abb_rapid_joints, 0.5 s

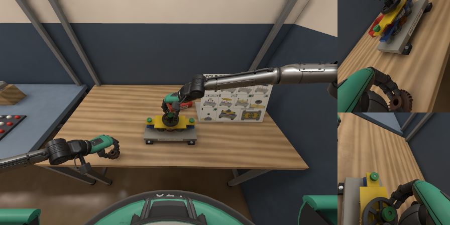R joints 102 35 -118 106 75 -33 29, 462 -11 182, -1 -2 -100, 62 78 -2, 35, tips 15 22 124, 24 72 125, 6 72 126, -10 41 65, -21 40 58. L joints 87 92 -130 127 45 -20 20, 311 277 63, 0 0 -100, -81 59 0, 20, tips 15 -28 124, 24 -63 125, 6 -63 126, -10 -43 56, -22 -41 51. Torso joints 370. Base. Head 0 47. Camera 90 0 606, 66 0 -75, 0 -100 0
T_ROB_R: MoveAbsJ [102.2,35.0,-118.4,105.8,74.6,-32.9,29.0], vmax, fine, tool0;
T_ROB_R: g_MoveTo 35.1;
T_ROB_R: Set_thumb [15.4,21.8,124.5];
T_ROB_R: Set_index [24.2,72.1,125.5];
T_ROB_R: Set_middle [6.2,71.7,125.7];
T_ROB_R: Set_ring [-10.2,40.7,64.6];
T_ROB_R: Set_little [-21.4,39.6,57.7];
T_ROB_L: MoveAbsJ [87.5,92.1,-130.4,126.7,45.1,-19.8,20.2], vmax, fine, tool0;
T_ROB_L: g_MoveTo 20.1;
T_ROB_L: Set_thumb [14.5,-27.7,124.3];
T_ROB_L: Set_index [23.6,-62.5,125.3];
T_ROB_L: Set_middle [5.9,-63.1,125.9];
T_ROB_L: Set_ring [-10.0,-43.2,55.7];
T_ROB_L: Set_little [-22.0,-41.5,50.8];
Set_torso [370.1];
Set_base [0.0,0.0,0.0];
Set_head [0.0,47.1];

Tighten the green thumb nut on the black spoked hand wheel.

T_ROB_R: MoveAbsJ [85.4,33.9,-97.5,88.1,112.4,-51.4,-48.3], vmax, fine, tool0;
T_ROB_R: g_MoveTo 35.2;
T_ROB_R: Set_thumb [15.5,22.0,124.5];
T_ROB_R: Set_middle [6.1,71.0,125.6];
T_ROB_R: Set_ring [-10.2,40.6,64.7];
T_ROB_R: Set_little [-20.9,39.7,58.6];
T_ROB_L: MoveAbsJ [87.5,92.3,-130.3,126.7,45.5,-19.8,19.7], vmax, fine, tool0;
T_ROB_L: g_MoveTo 5.4;
T_ROB_L: Set_thumb [15.3,-40.7,120.7];
T_ROB_L: Set_index [23.2,-55.8,123.2];
T_ROB_L: Set_middle [6.5,-56.7,123.6];
T_ROB_L: Set_ring [-10.1,-43.4,55.6];
T_ROB_L: Set_little [-21.7,-41.5,50.7];
Set_head [0.0,46.9];
